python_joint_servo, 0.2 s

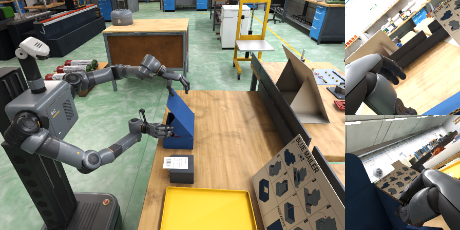R joints 45 -1 -65 63 -54 -94 173, 643 77 135, 98 15 -8, 17 -95 26, 0, tips 17 39 123, 24 55 126, 6 53 121, -13 47 119. L joints 63 64 -43 107 49 -72 53, 687 196 289, 27 -2 -96, -96 3 -27, 60, tips 17 -8 123, 27 -85 125, 6 -85 125, -16 -85 121. Torso joints 575. Base. Camera 740 -913 843, -7 84 -53, 100 6 -4
right.servo_j([0.786, -0.010, -1.135, 1.095, -0.944, -1.634, 3.024])
right.gripper.move(0.000)
right.move_thumb(0.017, 0.039, 0.123)
right.move_index(0.024, 0.055, 0.126)
right.move_middle(0.006, 0.053, 0.121)
right.move_ring(-0.013, 0.047, 0.119)
left.servo_j([1.101, 1.122, -0.759, 1.871, 0.852, -1.259, 0.933])
left.gripper.move(0.060)
left.move_thumb(0.017, -0.008, 0.123)
left.move_index(0.027, -0.085, 0.125)
left.move_middle(0.006, -0.085, 0.125)
left.move_ring(-0.016, -0.085, 0.121)
torso.move(0.575)
base.move(0.000, 0.000, 0.000)

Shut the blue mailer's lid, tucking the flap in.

right.servo_j([0.787, -0.010, -1.138, 1.091, -0.939, -1.625, 3.015])
right.move_thumb(0.020, 0.067, 0.109)
right.move_index(0.022, 0.026, 0.111)
right.move_ring(-0.013, 0.047, 0.118)
left.servo_j([1.119, 1.093, -0.778, 1.861, 0.846, -1.273, 0.922])
left.move_thumb(0.017, -0.009, 0.123)
left.move_middle(0.006, -0.086, 0.124)
